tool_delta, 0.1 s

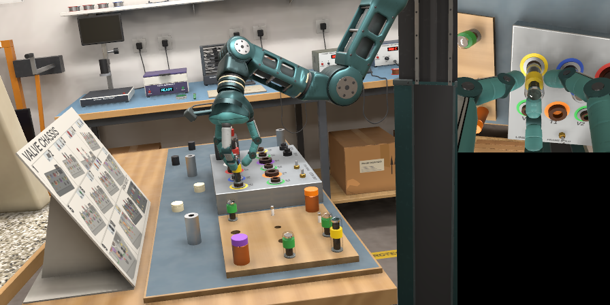R -17 332 1137, 0 100 0, 31 0 95, 25, tips 0 -20 152, 19 11 152, -17 10 151. Base. Camera 452, -3 26 96, 99 10 0

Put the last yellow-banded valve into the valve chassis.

R500500499500500500503t500498501i501501500m498501500 B500500500
